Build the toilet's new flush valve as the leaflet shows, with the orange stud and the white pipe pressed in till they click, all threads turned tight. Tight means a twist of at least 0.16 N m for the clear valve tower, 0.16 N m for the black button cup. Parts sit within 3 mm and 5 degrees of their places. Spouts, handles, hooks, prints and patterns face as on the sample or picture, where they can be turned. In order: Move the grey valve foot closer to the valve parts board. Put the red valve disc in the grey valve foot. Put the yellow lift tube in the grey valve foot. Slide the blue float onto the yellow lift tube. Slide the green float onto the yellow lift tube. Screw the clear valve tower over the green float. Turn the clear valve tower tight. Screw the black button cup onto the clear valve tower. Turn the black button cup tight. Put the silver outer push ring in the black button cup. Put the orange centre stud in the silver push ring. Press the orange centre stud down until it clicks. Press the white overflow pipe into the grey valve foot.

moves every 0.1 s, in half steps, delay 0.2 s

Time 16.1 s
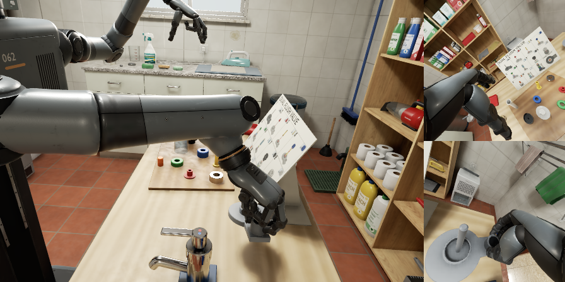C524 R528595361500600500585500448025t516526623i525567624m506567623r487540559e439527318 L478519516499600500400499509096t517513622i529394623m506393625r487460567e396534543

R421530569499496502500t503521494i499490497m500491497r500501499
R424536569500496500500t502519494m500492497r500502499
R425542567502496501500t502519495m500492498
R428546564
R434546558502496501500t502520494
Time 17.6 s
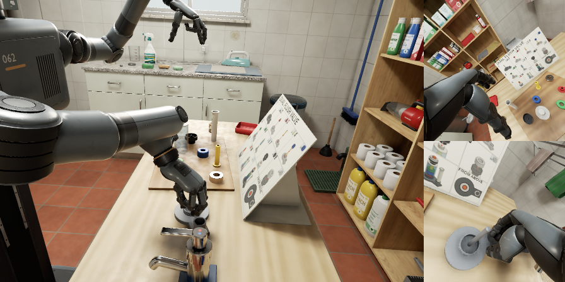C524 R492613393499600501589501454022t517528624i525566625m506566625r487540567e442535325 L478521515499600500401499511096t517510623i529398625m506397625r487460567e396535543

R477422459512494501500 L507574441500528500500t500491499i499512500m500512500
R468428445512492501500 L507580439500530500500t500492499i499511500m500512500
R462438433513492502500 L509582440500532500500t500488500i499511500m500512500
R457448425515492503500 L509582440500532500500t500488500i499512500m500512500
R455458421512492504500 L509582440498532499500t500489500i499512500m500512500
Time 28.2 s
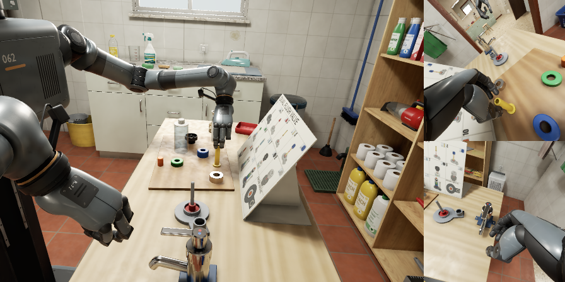C524 R460581339488592537596521480022t517528624i525566625m506566625r487540567e367496295 L511603470501600499501501600026t516474623i525432624m506432624r487460567e430560519

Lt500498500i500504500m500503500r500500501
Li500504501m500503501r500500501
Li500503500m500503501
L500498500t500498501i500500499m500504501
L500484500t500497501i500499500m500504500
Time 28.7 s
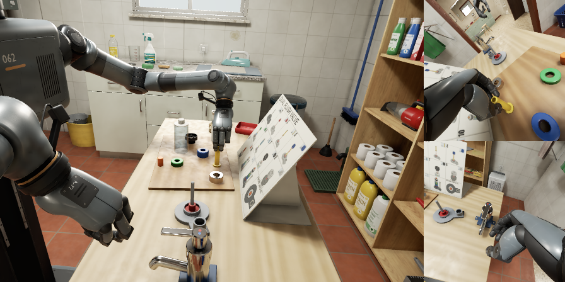C524 R460581339488592537596521480022t517528624i525566625m506566625r487540567e367496295 L511605470501600499502501600014t517468623i525438625m506437624r487460567e430561519

L500466500t500498499i500501500m500501499r500500499
L497440493t501491497i500506499m500504497r500500497
L494420481t501485494i499509497m500507496
L484426450t501483494i499509497m500509496r500500497
L476446419t501489497i500506498m500506498r500500497
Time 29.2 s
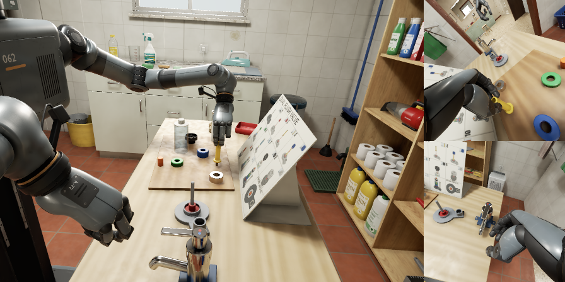C524 R460581339488592537596521480022t517528624i525566625m506566625r487540567e367496295 L511598470501600500502500600011t517467623i525440624m506439624r487460566e430558520

L474462403r500500497
L471468399r500500497e521500481
L470472398r500500497
L471476399
L470478398r500499497
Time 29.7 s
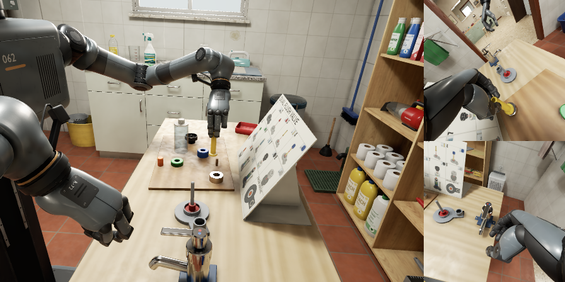C524 R460582339488592537596521480022t517528624i525566625m506566625r487540567e367496295 L504583449501600500502500600009t517466623i525441624m506440624r487460561e435557517

L470478398
L470482398500502500500
L470486400r500499499
L474492413
L478496431
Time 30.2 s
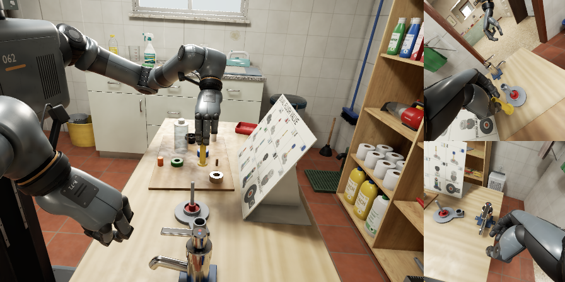C524 R460581339488592537596521480022t517528624i525566625m506566625r487540567e367496295 L496577420500600501502499600009t517466623i525441624m506440624r487459558e443558506

L486502454
L491506474
L497506490498498499500
hold
L500500500499498502500
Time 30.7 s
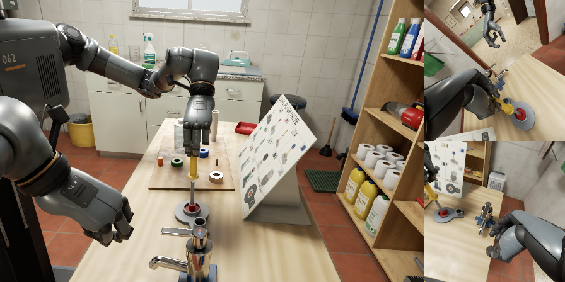C524 R460581339488592537596521480022t517528624i525566625m506566625r487540567e367496295 L491577404500600501503499600009t517466623i525441624m506440624r487458557e447558497

hold
hold
hold
L500508503497500500500
L501516506
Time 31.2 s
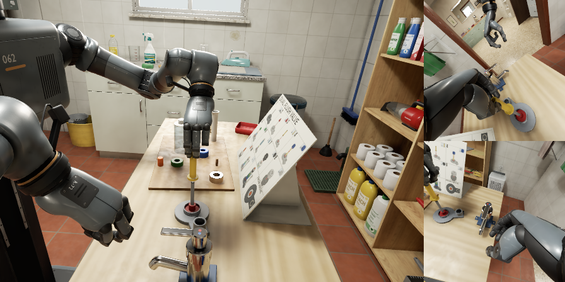C524 R460581339488592537596521480022t517528624i525566625m506566625r487540567e367496295 L491577403500600500501500600009t517466623i525441624m506440624r487458557e447559497

L499518504
L499520502
L500528500
L501536498
L500548500
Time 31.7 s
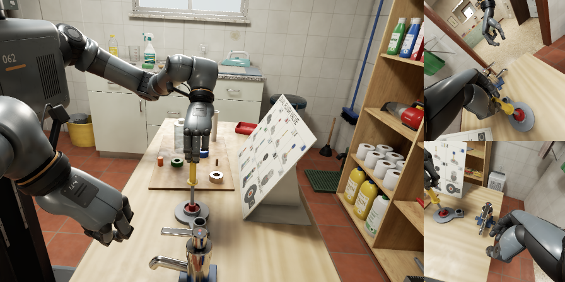C524 R460581339488592537596521480022t517528624i525566625m506566625r487540567e367496295 L491582404500600499501501600009t517466623i525441624m506440624r487458557e446561498

L500558500
L500554500
L500542500t502492498i500505499m500505499
L500530500t501497499i500502499m500502499
L500520500t500501500i500499500m500499500
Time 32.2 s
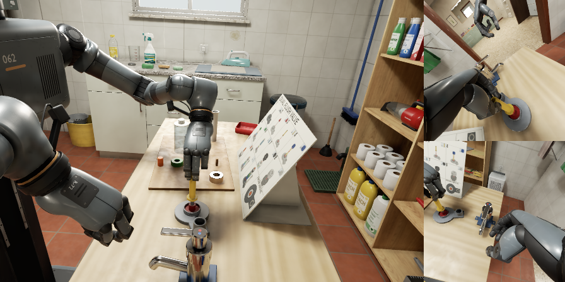C524 R460581339488592537596521480022t517528624i525566625m506566625r487540567e367496295 L491595404499600499501501600009t517466623i525441624m506440624r487458557e442565498

Li500498500m500498500
Lt500501500i500498500m500498500
L500500500t500502500i500497500m500497500
Lt500503500i500497500m500497500
hold
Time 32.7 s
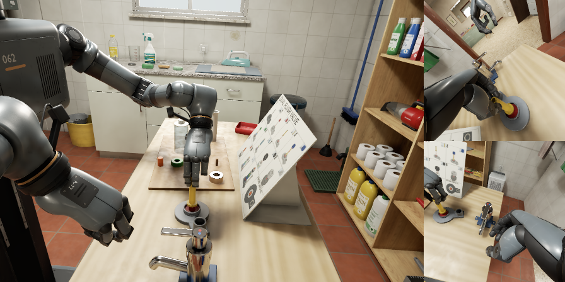C524 R460581339488592537596521480022t517528624i525566625m506566625r487540567e367496295 L491599404500600499501501600013t517468623i525439624m506438625r487458557e441567498

L500496500t500502500i500497500m500498500r500501504
L499480502t500507500i501492500m500493500r500501505
L500462507500498500500t500513500i501487500m500488500r500501505
L504458540500496500500t500517500i502483500m500484500r500501505
L507464573500496500500t500513500r500501505
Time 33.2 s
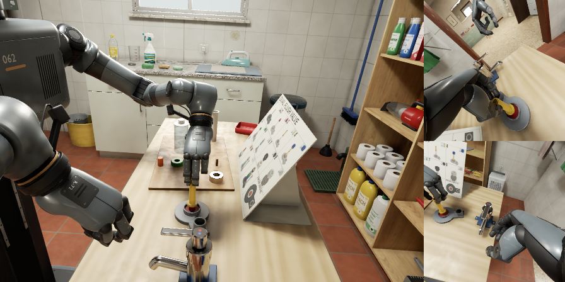C524 R460581339488592537596521480022t517528624i525566625m506566625r487540567e367496295 L491596404500600499501501600026t517474623i525432624m506431625r487459561e442566498

L506482595500496500500
L507498603500494500500
L509512605
L509518605502496501500
L509522602502494501500
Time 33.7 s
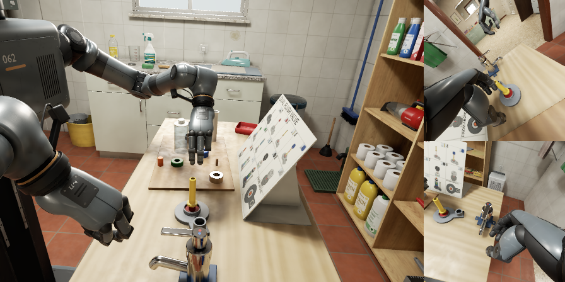C524 R460581339488592537596521480022t517528624i525566625m506566625r487540567e367496295 L493590426500600498496502600055t517489623i527417624m506417625r487460566e435563511

L507524601500494500500
L509528602500496500500
L509530602503496500500
L507532601503494500500
L508534599502494501500
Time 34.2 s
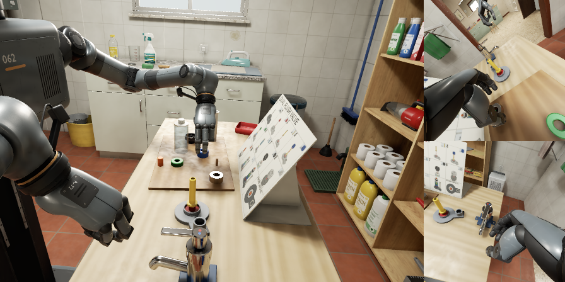C524 R460581339488592537596521480022t517528624i525566625m506566625r487540567e367496295 L495597454500600498492502600056t517489623i527417624m506417625r487460567e422561524

L508536596502496501500
L507536593502496501500
L505534580500496500500
L506530561501496498500
L504522540503496500500
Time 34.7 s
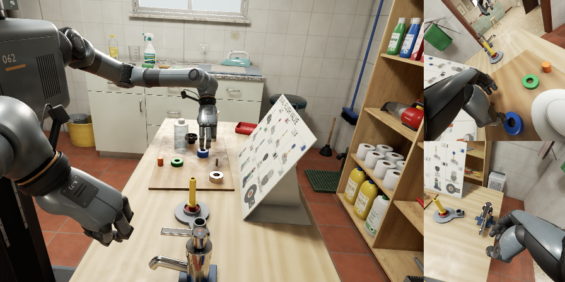C524 R460581339488592537596521480022t517528624i525566625m506566625r487540567e367496295 L498607481500600499487501599056t517489623i527417624m506417625r487460567e414559530

L502516521
L500510507500496500500
L499504502500496500500
hold
hold
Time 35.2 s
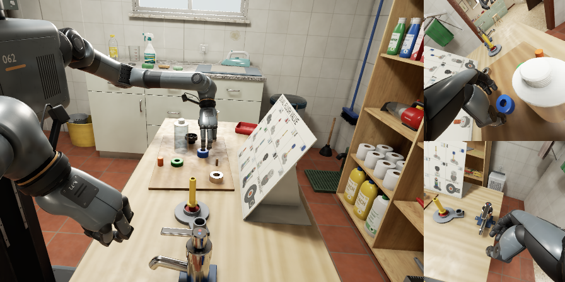C524 R460581339488592537596521480022t517528624i525566625m506566625r487540567e367496295 L498612488500600499483501599056t517489623i527417624m506417625r487460567e411559531

hold
L497510498
L494524498
L494530498500502500500
L497530500t500496500i500503500m500503500
L499524502t500494500i499509500m500508500
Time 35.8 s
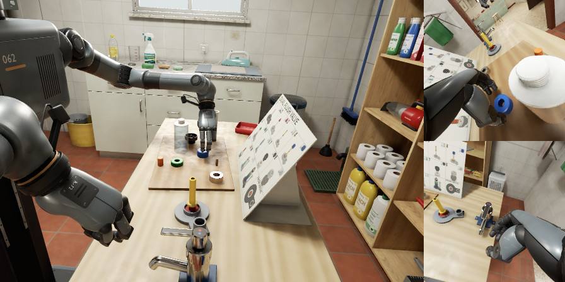C524 R460581339488592537596521480022t517528624i525566625m506566625r487540567e367496295 L497614488500600499483501599056t517489623i527417624m506417625r487460567e410560531

L500516500500502500500i499510500m500510500
L500508500t500496500i500505500m500505500
Lt500496500i500504500m500504500
Lt500497500i500501500m500501499
Lt501490499i500505500m500505499r500500498
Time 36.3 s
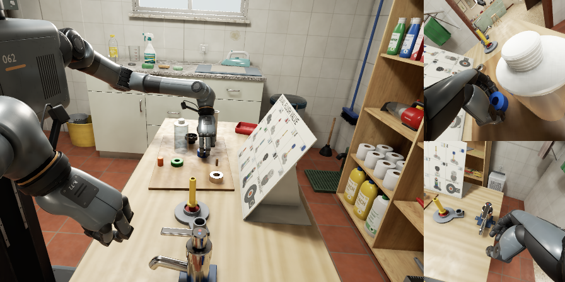C524 R460581339488592537596521480022t517528624i525566625m506566625r487540567e367496295 L497620488500600499485501599042t517484623i526426624m506426625r487460567e411562530

L500498500t501483497i499508499m500508498r500500497
L498486499t501481496i499509498m500509497
L499470492t501480496i499511498m500511497r500500497
L497454466500502500500t501487498i499508498m500508498r500500497
L496444436i499508499r500500497
L496444416500504500500r500500497
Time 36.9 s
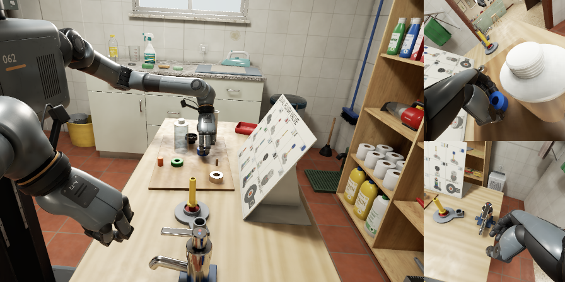C524 R460581339488592537596521480022t517528624i525566625m506566625r487540567e367496295 L497616488500600499485501599038t517482623i526427624m506428624r487460563e410561531

L494448405500504500500r500500497
L493454399500504500500
L493458399
L495460401500502500500r500499499
L493462399500504500500
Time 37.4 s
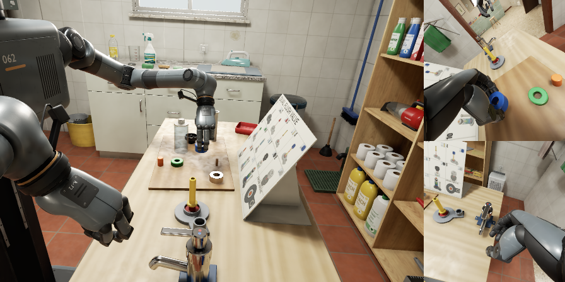C524 R460581339488592537596521480022t517528624i525566625m506566625r487540567e367496295 L495602465500600500488500599038t517482623i526427625m506428624r487460559e416561528

L491464398
L493464397498502499500r500499499
L493468397498504499500
L493470397
L494476395497502500500
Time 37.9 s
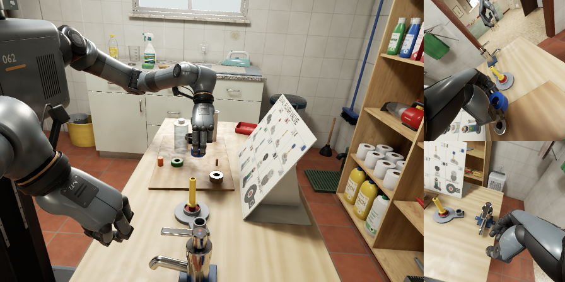C524 R460581339488592537596521480022t517528624i525566625m506566625r487540567e367496295 L494592437501600500491500600038t517482623i526427625m506428624r487459557e429562518

L494480398497504500500
L494490412t502485497i499508498r500499499
L495502430500502500500t502483497i499509498m500508498
L496512458t502481497i499510498m500509498
L498514479498502499500t501486498i499508499m500506499
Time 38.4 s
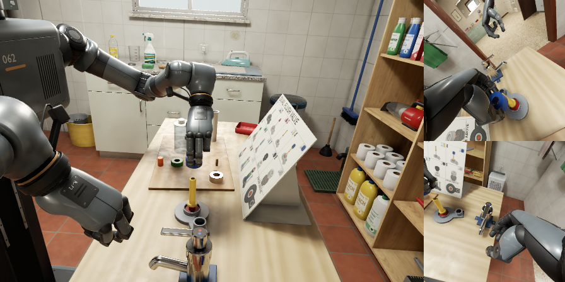C524 R460582339488592537596521480022t517528624i525566625m506566625r487540567e367496295 L492586410500600500494500600038t517482623i526427625m506428624r487458557e442563502

L499510494
L500504500498504499500
Lt501488498i499507498
hold
Lt501489499m500505499
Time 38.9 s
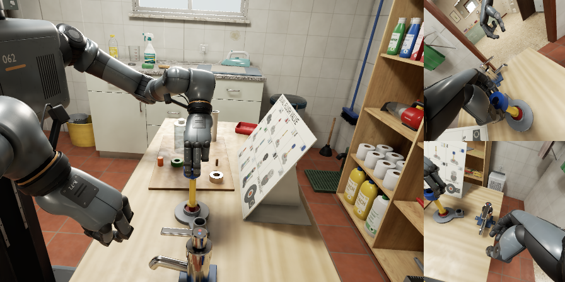C524 R460581339488592537596521480022t517528624i525566625m506566625r487540567e367496295 L491589403500600500496500600038t517482624i526427625m506428625r486457556e443564498

Lt501488498m500506498
Lt501486498
L502506501
L504514501502500501500
L503518500
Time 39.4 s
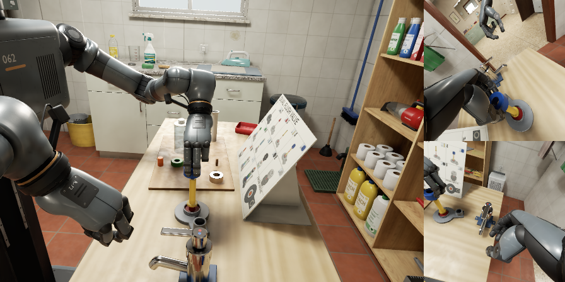C524 R460581339488592537596521480022t517528624i525566625m506566625r487540567e367496295 L491589403501600499497501600039t517483624i526427624m506428625r486457556e443564498

L500520500t501485497
L500530500
L502540501
L502552501
L500560500
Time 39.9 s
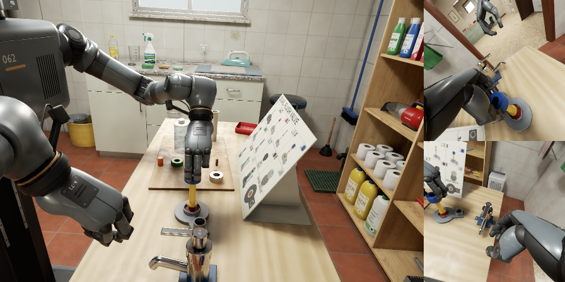C524 R460581339488592537596521480022t517528624i525566625m506566625r487540567e367496295 L492594403500600500497500600038t517482623i526427624m506428625r486457556e442565498

L498556499
L500546500t501489499i500506500m500505499
L500532500t500496500i500502500m500502500
L500520500t500501500i500499500m500499500
Lt500501500m500499500
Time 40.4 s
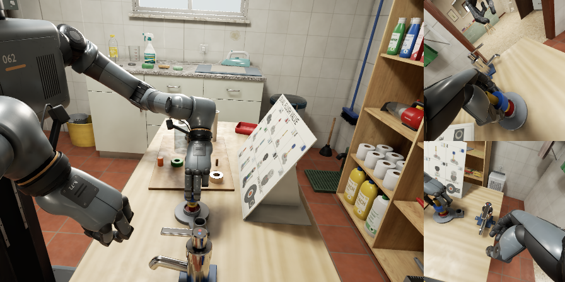C524 R460581339488592537596521480022t517528624i525566625m506566625r487540567e367496295 L492609403500600500497500600039t517482623i526427624m506428625r486457556e439570497

Lt500501500i500498500m500498500
Lt500502500i500498500m500497500
Lt500505500i501495500m500493500r500501502
Lt500504500r500501505
Lt500502500i500496500r500501505
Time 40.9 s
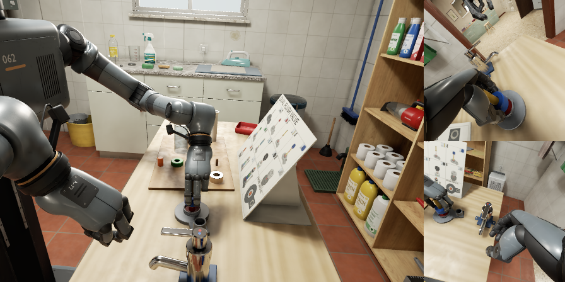C524 R460581339488592537596521480022t517528624i525566625m506566625r487540567e367496295 L492611403500600500497500600044t517485624i526424625m506425625r486457556e439571497

L500498500r500501505
L500480500500496500500t500501500i500497500m500497500r500501505
L500458500500490500500r500501505
L500430500500484500500
L498410506500480500500
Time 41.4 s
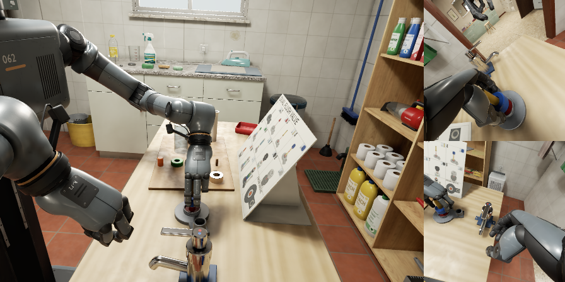C524 R460581339488592537596521480022t517528624i525566625m506566625r487540567e367496295 L492610403500600500496500600053t516488624i527419625m506419625r487459563e439570497

L491418530500480500500
L483440562500478500500
L477470584500478500500
L475496597500478500500
L473512601500478500500
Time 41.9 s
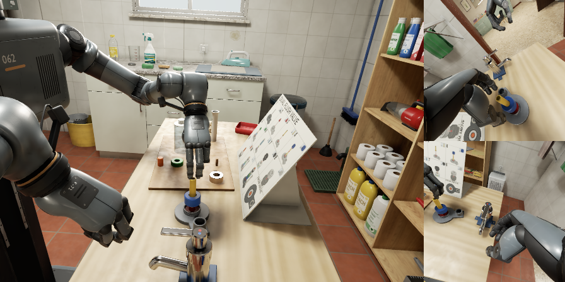C524 R460582338488592537596521480022t517528624i525566625m506566625r487540567e367496295 L490590410500600500477500597055t516489624i527418625m506417625r487460566e438567504

L471522600499478502500
L472528598500478503500
L473532596502478501500
L474538595503480500500
L476542593502480501500
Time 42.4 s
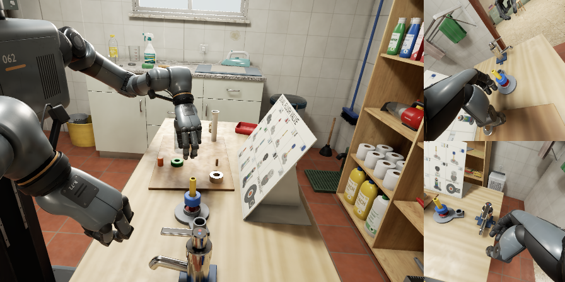C524 R460581339488592537596521480022t517528624i525566625m506566625r487540567e367496295 L483593437500600499457501590055t516489624i527418625m506417625r487460566e416566525

L477546591500478500500
L477550584500478500500
L481550568502480501500
L488546548502482501500
L493536527500486500500
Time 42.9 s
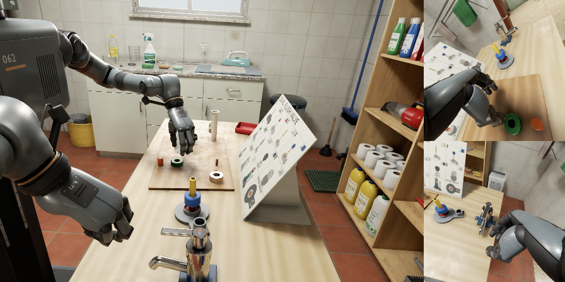C524 R460581339488592537596521480022t517528624i525566625m506566625r487540567e367496295 L476605462500600499439501579055t516489624i527418625m506417625r487460566e391560536

L496524512501490498500
L498512503503492500500
L500504500502494501500
hold
hold
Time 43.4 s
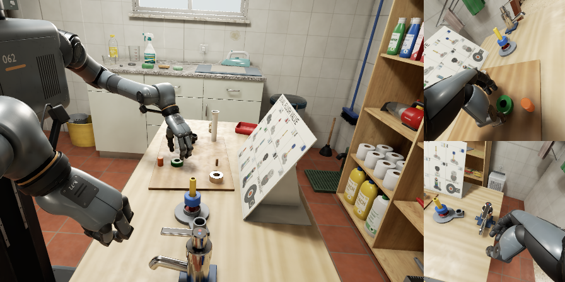C524 R460581339488592537596521480022t517528624i525566625m506566625r487540567e367496295 L474613469501600500430500571055t516489624i527418625m506417625r487460566e383562535

hold
L497512498
L495524497
L495528497500502500500
L498528499t500497500i500503500m500503500
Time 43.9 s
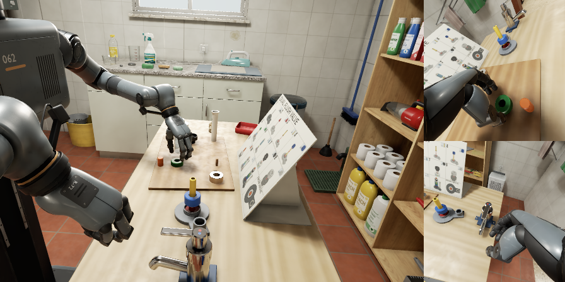C524 R460581339488592537596521480022t517528624i525566625m506566625r487540567e367496295 L474615469500600500429500570055t516489624i527418625m506417625r487460566e383562535

L500522500t500495500i499508500m500509500
L500514500t500495500i499510500m500511500
Lt500496500i500505500m500506499
L500502500t500496500i500504500m500504500
Lt501498500i500501500
